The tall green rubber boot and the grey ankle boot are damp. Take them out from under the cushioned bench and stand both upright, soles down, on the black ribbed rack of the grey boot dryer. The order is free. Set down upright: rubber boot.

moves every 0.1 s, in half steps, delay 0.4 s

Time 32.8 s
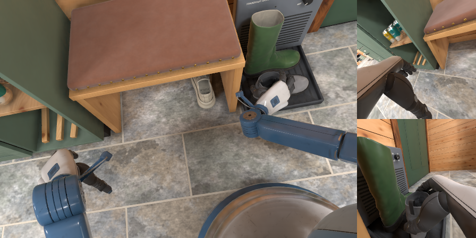C566 R564739389500564577592470525110t521503677i529635680m505633678r482632673l462629654e616656281 L406671283500600501580500439136t521515675i530352677m506351678r482350673l460353646e449651160

R500500500
R500504500
hold
hold
hold
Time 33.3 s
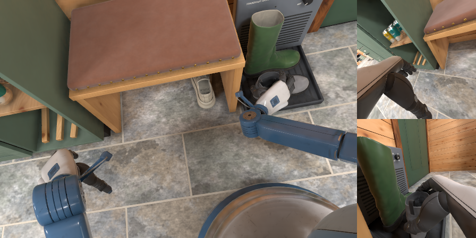C566 R563739389501564577592469525110t521503677i529635680m505633678r482632673l462629654e616656281 L406671283500600501580500439136t521515675i530352677m506351678r482350673l460353646e449651160

R500498498500500500500t499516501i500497501m501491500r500498500l499503499
Rt499500500i500499500m500499500r500500501l500501500
R500496498t500499500i500499500m500501500r500501500
R500494498i499500500
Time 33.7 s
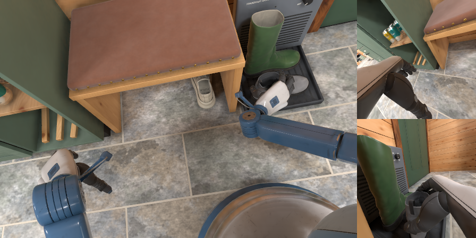C566 R563740389501564577592469525110t522503677i529635680m505633678r482632673l462629654e615657281 L406671283500600501580500439136t521515675i530352677m506351678r482350673l460353646e449651160

R500494498t499500500i500501500m500501500r500501500l500501500
R500494496i500501500m500501500r500502500l500502499e501498506
R501494492t499495500i500505499m500505500r500505500l500504498
R499492490t500488499i500512496m500511500r500512500l499511496
R499486476t500486498i500515494m500513500r500514500l499514494
